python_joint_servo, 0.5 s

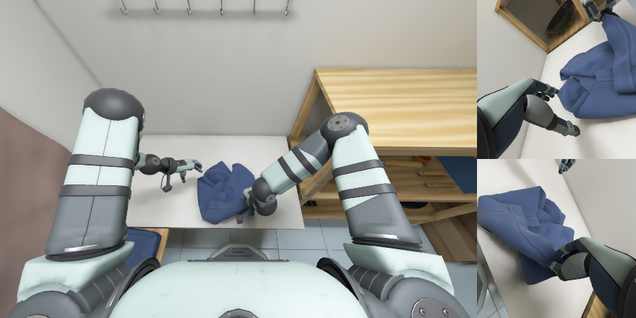R joints 99 7 50 128 55 44 3, 339 -44 120, -14 -6 -99, 93 34 -15, 0, tips 13 41 101, 18 53 106, 1 49 105, -10 43 102. L joints 113 -1 -30 109 -62 12 -62, 454 204 155, 1 -4 -100, -62 79 -3, 72, tips 13 3 105, 17 -81 107, 3 -82 105, -10 -82 102. Torso joints 796. Base. Head 0 56. Camera 126 1 777, 55 0 -83, 0 -100 0
right.servo_j([1.731, 0.131, 0.867, 2.241, 0.952, 0.767, 0.055])
right.gripper.move(0.000)
right.move_thumb(0.013, 0.041, 0.101)
right.move_index(0.018, 0.053, 0.106)
right.move_middle(0.001, 0.049, 0.105)
right.move_ring(-0.010, 0.043, 0.102)
left.servo_j([1.969, -0.012, -0.522, 1.896, -1.089, 0.211, -1.083])
left.gripper.move(0.072)
left.move_thumb(0.013, 0.003, 0.105)
left.move_index(0.017, -0.081, 0.107)
left.move_middle(0.003, -0.082, 0.105)
left.move_ring(-0.010, -0.082, 0.102)
torso.move(0.796)
base.move(0.000, 0.000, 0.000)
head.move(0.001, 0.980)

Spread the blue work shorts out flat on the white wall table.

right.servo_j([1.729, 0.131, 0.866, 2.239, 0.951, 0.768, 0.054])
right.move_thumb(0.019, 0.070, 0.081)
right.move_index(0.017, 0.025, 0.092)
right.move_middle(0.004, 0.037, 0.099)
right.move_ring(-0.010, 0.044, 0.103)
left.servo_j([1.834, -0.114, -0.467, 1.786, -1.158, 0.126, -1.281])
left.gripper.move(0.063)
left.move_thumb(0.013, -0.006, 0.105)
left.move_index(0.017, -0.082, 0.107)
left.move_middle(0.004, -0.075, 0.105)
left.move_ring(-0.010, -0.077, 0.102)
